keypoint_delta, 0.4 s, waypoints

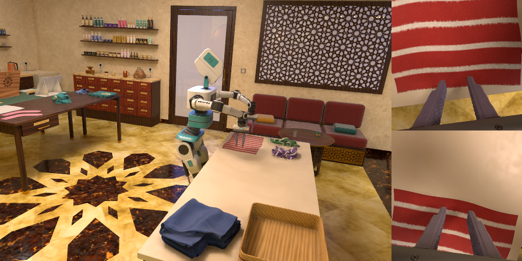R 405 806 2214, 0 100 0, -95 0 32, 42. L 559 805 2624, 0 100 0, -95 0 32, 42. Base. Camera 857, 1 30 95, 100 -5 0

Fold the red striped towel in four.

R500539500 L500538500500501500500501500 B500500500
